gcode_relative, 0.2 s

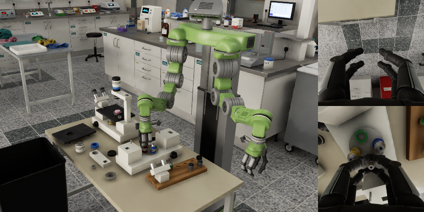R 499 31 108, 0 0 -100, 34 94 0, 0, tips 19 -7 146, 18 5 146, -18 7 147, -18 -6 147. L 313 605 177, 0 0 -100, -99 10 0, 35, tips 18 25 147, 18 -25 147, -18 -25 147, -18 25 147. Base. Camera 1369 1242 976, -57 -72 -39, -79 62 2

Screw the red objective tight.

T1 G91 G1 X1.6 Y2.1 Z-0.2 A0.2 B0.2 C-24.3 S0.0
T2 G91 G1 X-0.3 Y-0.2 Z0.2
